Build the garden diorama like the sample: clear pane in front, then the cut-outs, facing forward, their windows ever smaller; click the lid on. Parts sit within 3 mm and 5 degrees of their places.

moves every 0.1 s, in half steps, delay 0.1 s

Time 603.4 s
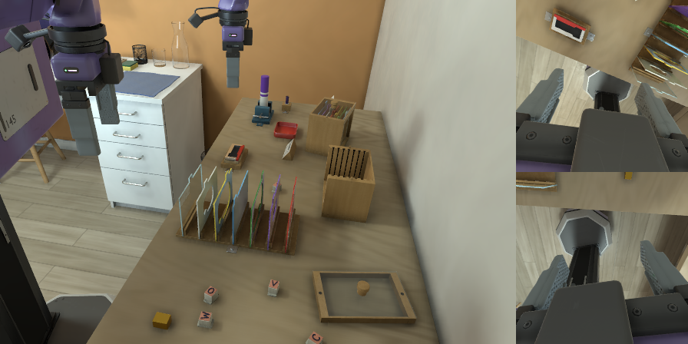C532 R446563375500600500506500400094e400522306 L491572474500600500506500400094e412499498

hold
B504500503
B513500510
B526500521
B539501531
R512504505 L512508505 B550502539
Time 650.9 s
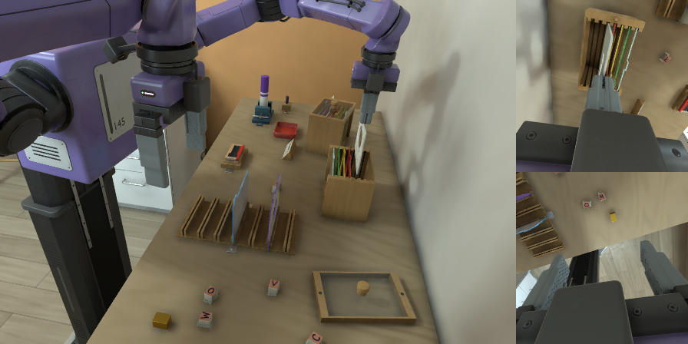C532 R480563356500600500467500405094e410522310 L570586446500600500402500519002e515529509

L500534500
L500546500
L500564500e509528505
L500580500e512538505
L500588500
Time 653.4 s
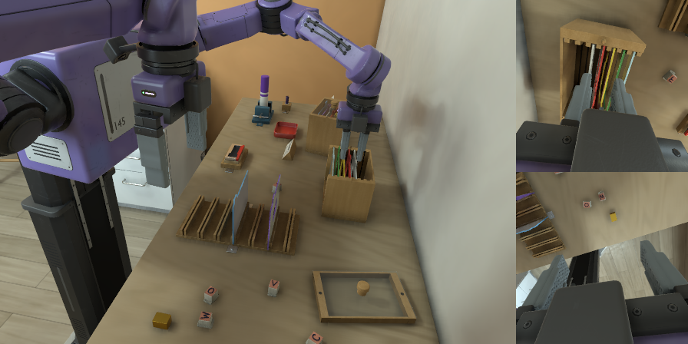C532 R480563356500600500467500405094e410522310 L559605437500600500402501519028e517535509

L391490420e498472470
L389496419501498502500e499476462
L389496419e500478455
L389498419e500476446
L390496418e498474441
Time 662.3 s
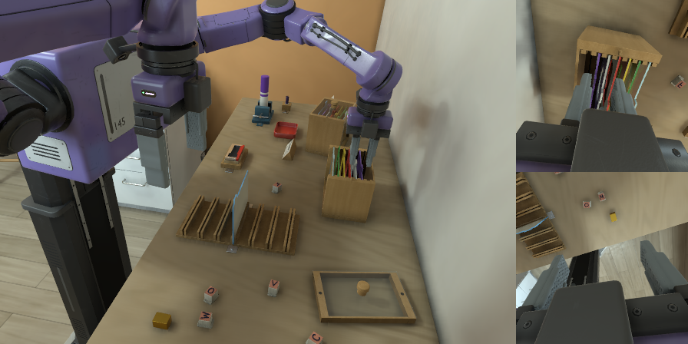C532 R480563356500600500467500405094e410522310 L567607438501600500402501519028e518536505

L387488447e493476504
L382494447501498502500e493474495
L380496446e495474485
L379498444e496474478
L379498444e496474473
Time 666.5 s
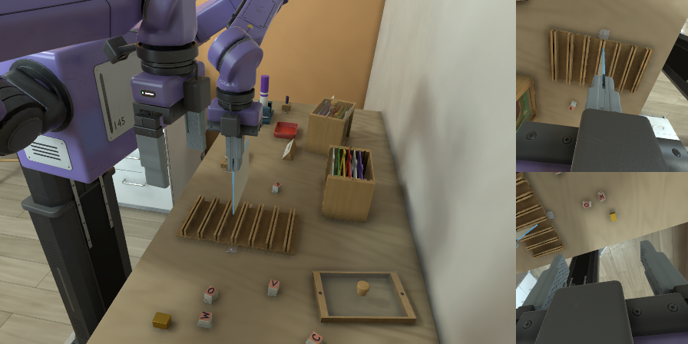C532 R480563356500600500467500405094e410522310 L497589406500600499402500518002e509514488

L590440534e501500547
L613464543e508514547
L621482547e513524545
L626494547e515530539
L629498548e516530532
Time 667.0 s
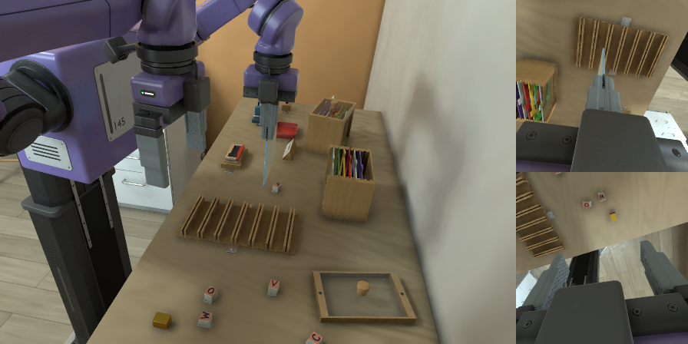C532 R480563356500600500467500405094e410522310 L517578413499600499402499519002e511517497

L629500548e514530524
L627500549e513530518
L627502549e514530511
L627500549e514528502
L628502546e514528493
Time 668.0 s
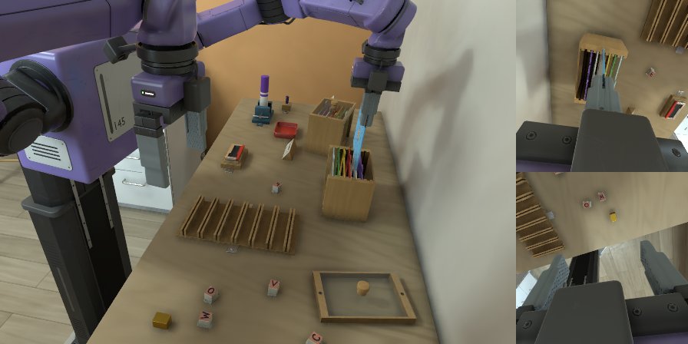C532 R480563356500600500467500405094e410522310 L570580432499600500402499518002e517530496

L526520507
L509510500499502498500
hold
hold
L500500500
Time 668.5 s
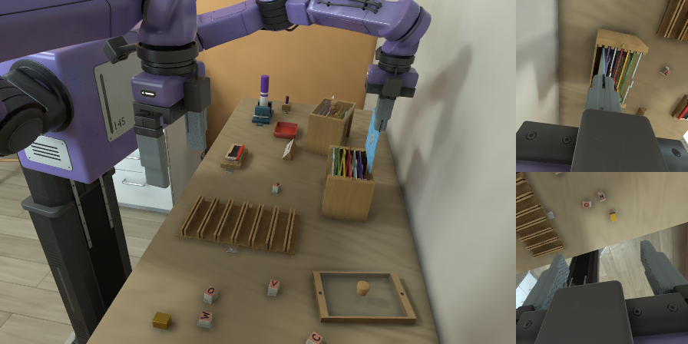C532 R480563356500600500467500405094e410522310 L575583434500600499402500519002e518531495

hold
L500506500
L500518500
L500528500502500499500
L498532501
L498534501
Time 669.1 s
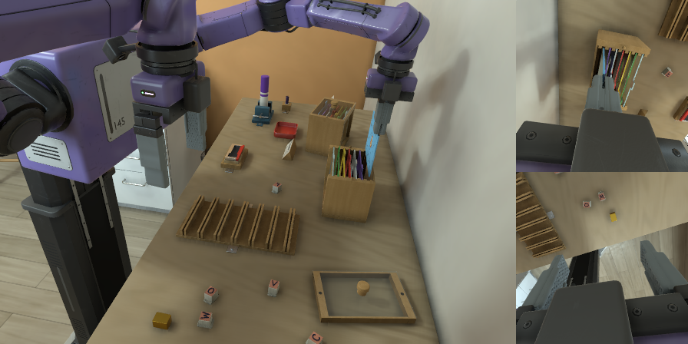C532 R480563356500600500467500405094e410522310 L575586434500600500402500519002e518533496

L500536500
L500546500e507526505
L500564500
L500580500
L500588500
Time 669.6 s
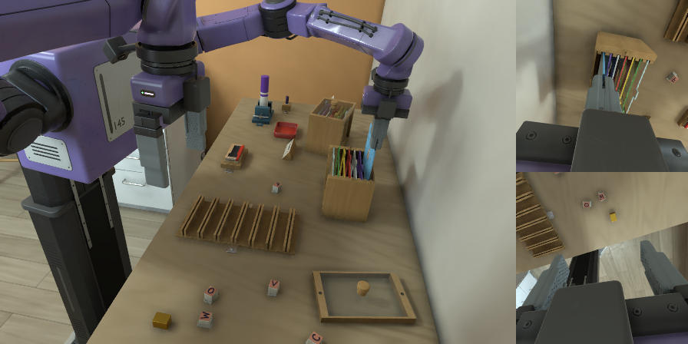C532 R480563356500600500467500405094e410522310 L575598434500600500402500519002e520538497

L500586500
L498578501
L498562501
L500542500
L500524500e503518501
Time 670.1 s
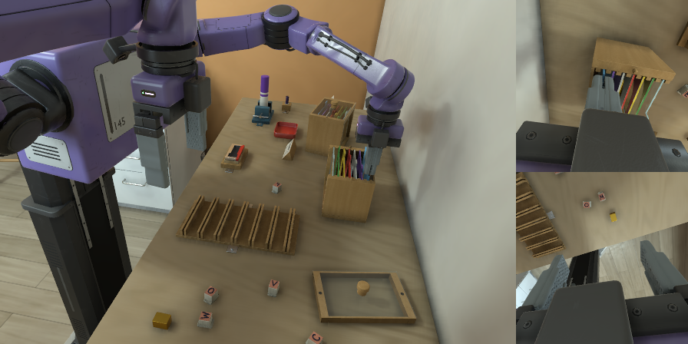C532 R480563356500600500467500405094e410522310 L575613434500600500402500519002e521544496

L500510500
hold
hold
hold
L500500500500500500526
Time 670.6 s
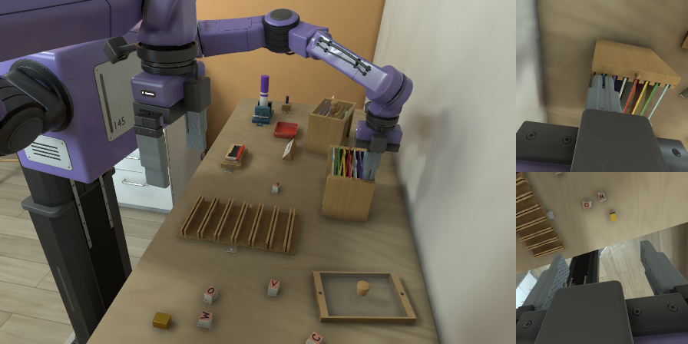C532 R480563356500600500467500405094e410521310 L575615434500600500402500519002e521545497

hold
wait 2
L498498501
L498484501
L496470502
L487456506
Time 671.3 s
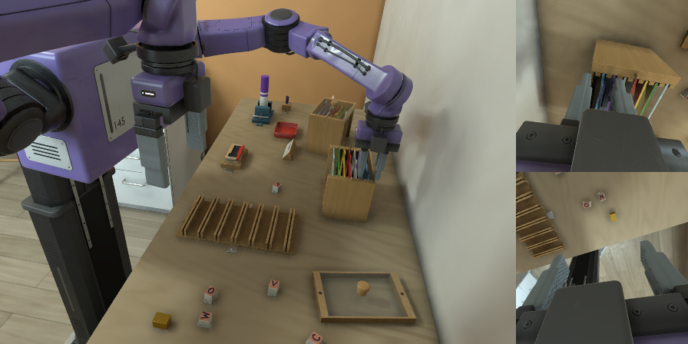C532 R480563356500600500467500405094e410521310 L575613434500600500402500519028e521544497

L472450511500500500534
L447448524
L424450535e477464576
L406456544e472470588
L398460546
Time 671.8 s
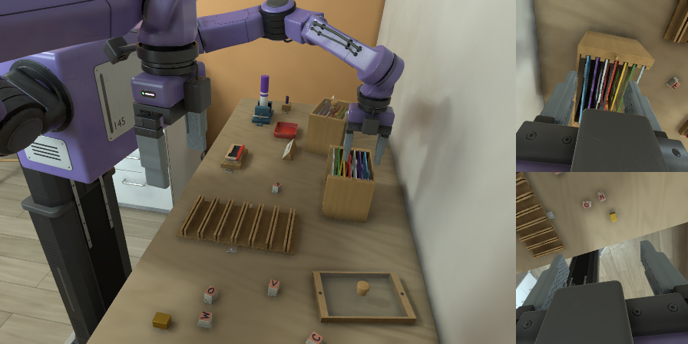C532 R480563356500600500467500405094e410522310 L566603438501600500402501519062e517537509

L401466544
L408472539
L428480531
L448486521
L473492513
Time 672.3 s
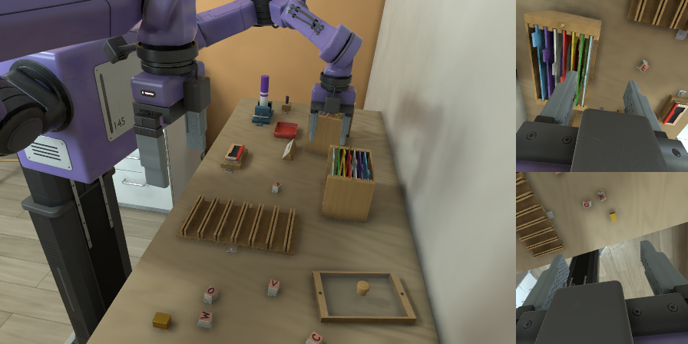C532 R479563356500600500467500405094e410522310 L547597447501600499402501519062e511533523

hold
L496500502
hold
hold
hold
B501500496
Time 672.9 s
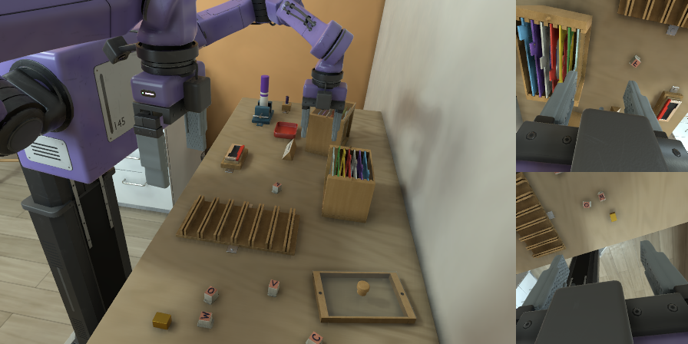C532 R480563356500600500467500405094e410522310 L545596448500600500402500519062e510532524

B502500484
B505500466
L500500496 B507500449
R497502495 B509499438
L501500493 B510499433
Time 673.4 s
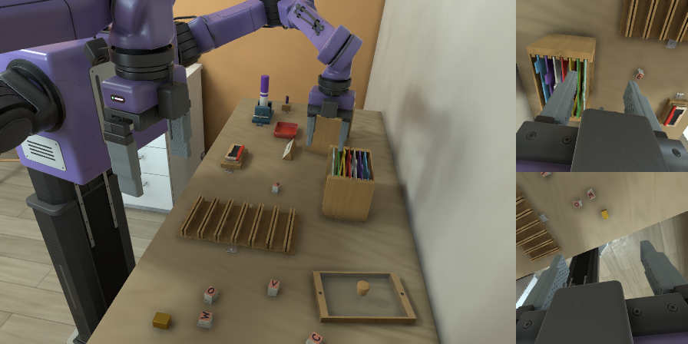C532 R470563347500600500455500411094e396522311 L547596429500600500405500532062e523532509

B510499433
B509499438
B508500447
B506500462
R501498502 L500500504 B503500479
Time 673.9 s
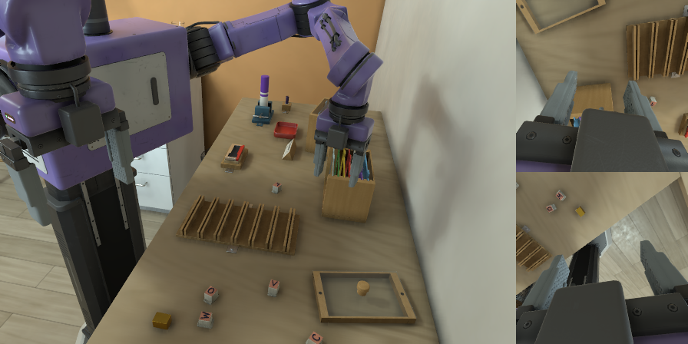C532 R454563335500600500437500422094e373522315 L546596398500600500414500551062e540532482

hold
R502498504
hold
hold
hold
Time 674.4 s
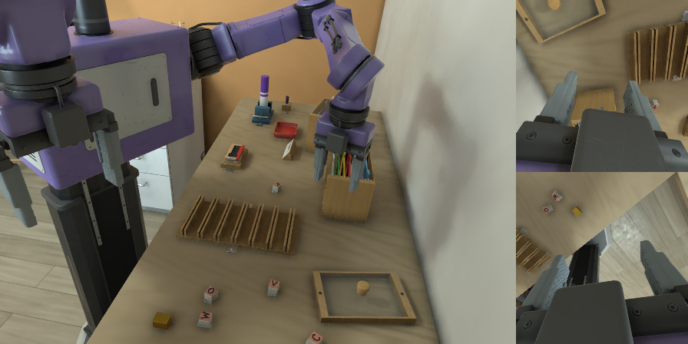C532 R453563335500600500436500423094e372522316 L546596397500600500415500552062e540532481

hold
hold
hold
L507504488500498500500
L514508473500496500500
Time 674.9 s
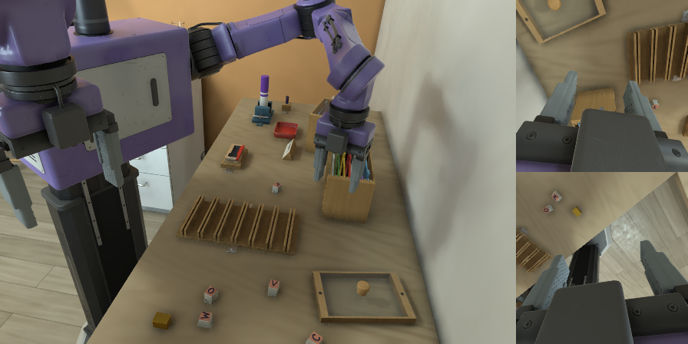C532 R453563335500600500436500423094e372522316 L546596397500600500415500552062e540532480

L523514453500486500500
L532520438500478500500
L539528425500468500500
L542536417500460500500e500514409
L543548416499456498500e499524407
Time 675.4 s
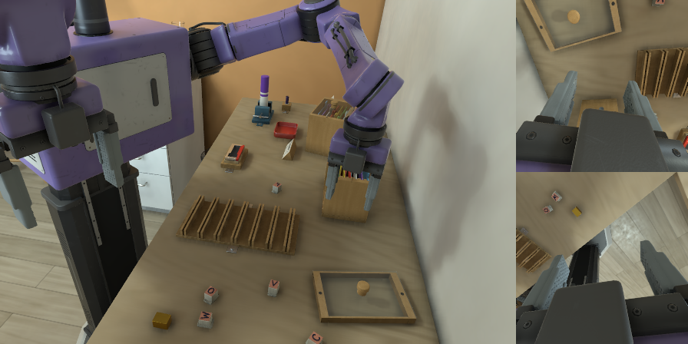C532 R453563334500600500436500423094e372522316 L553601384499600500407499537062e541532466

L540560422499454498500e496534411
L534576434499454498500
L529586446499456498500
L521590461497464499500
L514586475497472499500
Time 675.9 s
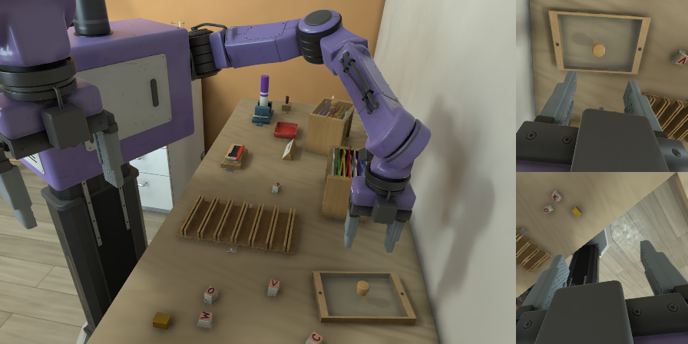C532 R453563334500600500436500423094e372522316 L560618370499600500400499504062e539540448

L507570488499482498500
L504552496
L501530497
hold
hold
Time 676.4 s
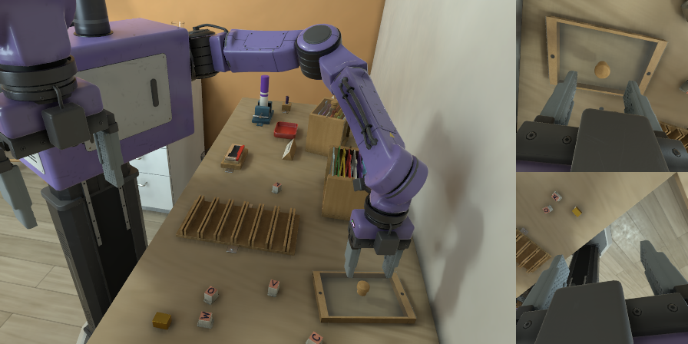C532 R453563334500600500436500423094e372522316 L561627368500600500400500498062e539545445

hold
L499518503e504516503
L499538503
L499558503
L500566500498500501500
L500558500
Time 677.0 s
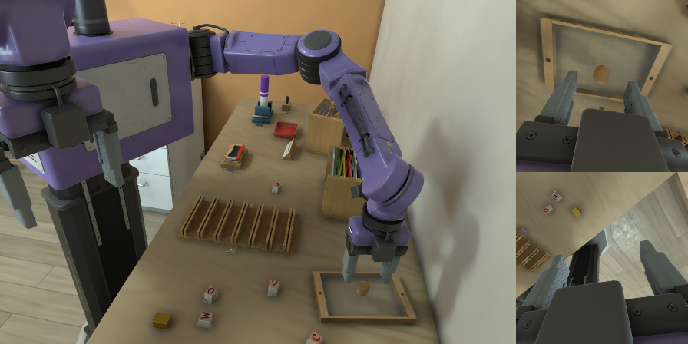C532 R453563334500600500436500423094e372522316 L560634369500600500400500498062e539550444

L500544500
L500524500
hold
L500502500
L500502500500500500460
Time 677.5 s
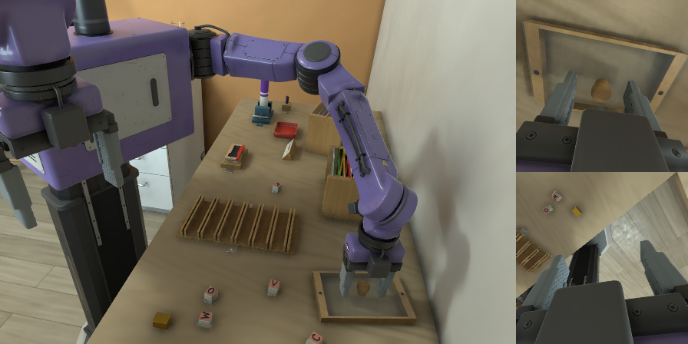C532 R453563334500600500436500423094e372522316 L561641369500600500400500498062e539553443

L500502500500500500460
L500502500500500500460
L500502500500500500490
L500502500500500500490
L500502500500500500490
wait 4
L500486500
L500466500
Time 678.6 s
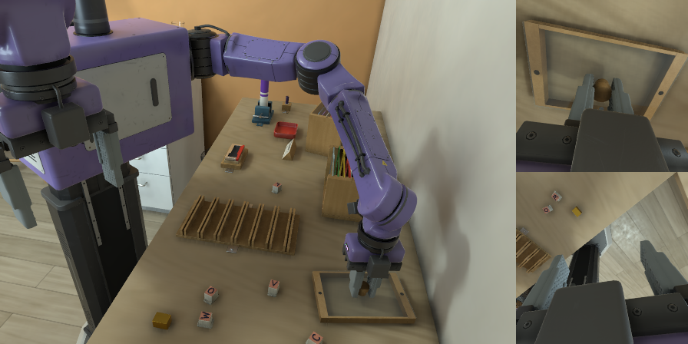C532 R453563334500600500436500423094e372522316 L560641369500600500400500498023e539552443

L502434499e504468516
L501410502e503456521
L500386504e503448521
L501376511e501440529
L503378528e502438544
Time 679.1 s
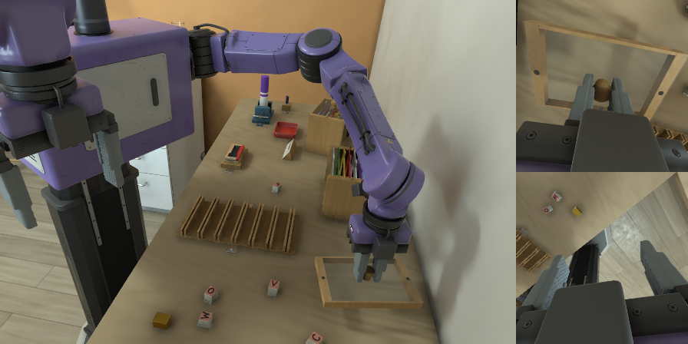C532 R453563334500600500436500423094e372522316 L561625369500600499400500498023e539543447

L502388550e504440563
L506410580501492502500e507448586
L508430601501482502500e507456604
L508456607501466502500e503468606
L507474604501454502500
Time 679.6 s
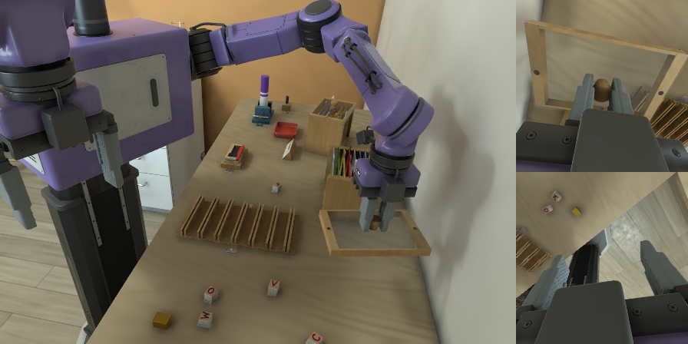C532 R453563334500600500436500423094e372522315 L562604382500600499400500492023e541532465

L506488598501446502500
L506494593503442501500
L507498590503440501500
L508500592500440500500e487500582
L508500592500440500500e485506583
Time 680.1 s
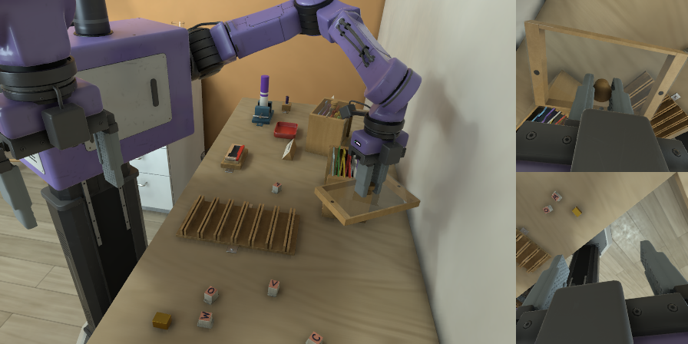C532 R453563334500600500436500423094e372522316 L564602403500600500411500454023e539529483

L506500593500440500500e482512585
L505500591501440502500e479514580
L507500590501438502500e476518579
L507500590501438502500e474524578
L508500592502440499500e470530579
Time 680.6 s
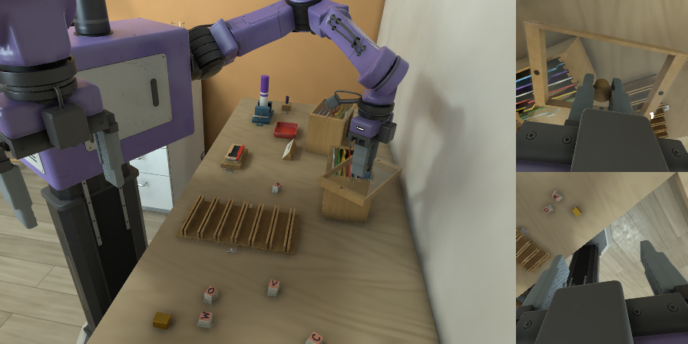C532 R453563334500600500436500423094e372522316 L566602424500600499444499417023e534533501

L509502594502440499500e469544578
L507502595500442500500
L508508598501452502500
L508514597501466502500
L505522578
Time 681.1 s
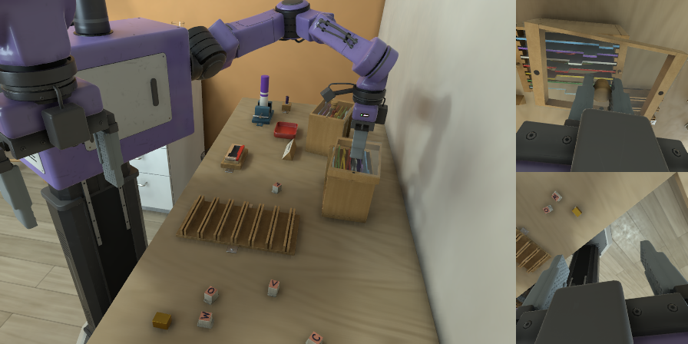C532 R453563334500600500436500423094e372522315 L567602442501600499476499403023e527546518

L503526552
L501520529
L501510511502498499500
L499502503
hold
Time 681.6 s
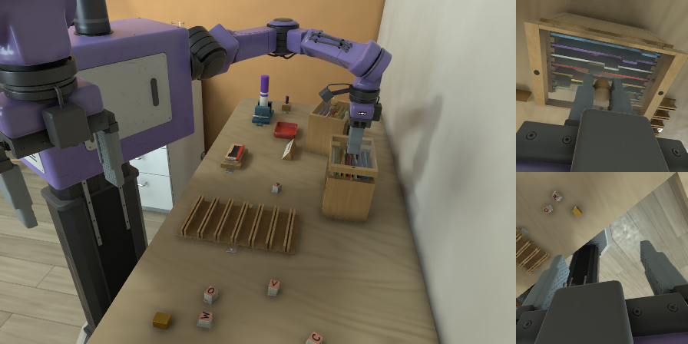C532 R453563334500600500436500423094e372522315 L568606451500600500482500402023e524554522

hold
hold
L502502499
L502506499
L502510499
L500512500
